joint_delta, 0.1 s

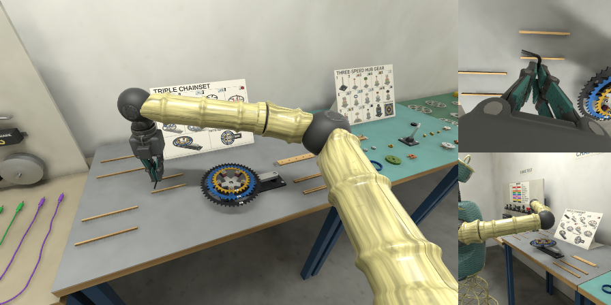R joints 96 3 97 95 -84 -97 -95, 605 264 952, 1 0 -100, 14 -99 1, 5. Torso joints 520. Base. Camera 138 5 1384, 81 5 -59, 6 -100 0

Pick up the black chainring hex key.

R503545496531510502676498 B500500500
